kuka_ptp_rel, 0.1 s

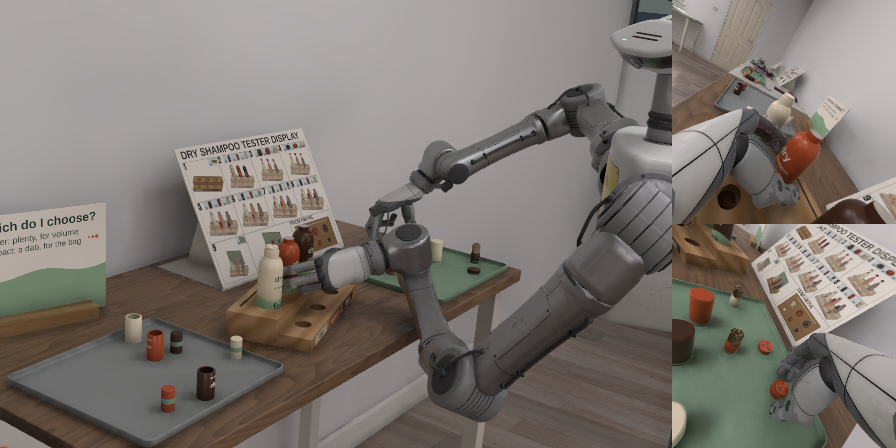R joints 42 95 -66 111 81 -26 10, 573 -506 862, 0 0 -100, 92 38 0, 38, tips 14 24 134, 26 78 135, 7 78 136, -11 44 71. L joints 35 -2 -51 87 -47 -98 151, 672 -20 927, 91 -17 -38, -19 -98 0, 57, tips 13 -14 134, 26 -87 136, 7 -87 136, -11 -44 71. Torso joints 679. Base. Camera 214 1503 1497, 23 -93 -28, -96 -26 7

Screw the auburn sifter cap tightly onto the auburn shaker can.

R: PTP_REL {A1 -0.01, A2 -0.11, A3 0.00, A4 -0.07, A5 -0.11, A6 -0.01, A7 0.07}
R: GRIP(27.7)
R: SET_thumb({thumb_x 0.5, thumb_y 3.2, thumb_z 0.0})
R: SET_index({index_x 0.0, index_y -3.6, index_z 0.0})
R: SET_middle({middle_x 0.0, middle_y -3.7, middle_z -0.5})
L: GRIP(45.7)
L: SET_thumb({thumb_x 0.5, thumb_y -3.2, thumb_z -0.4})
L: SET_index({index_x 0.4, index_y 3.6, index_z 0.0})
L: SET_middle({middle_x 0.0, middle_y 3.7, middle_z 0.0})
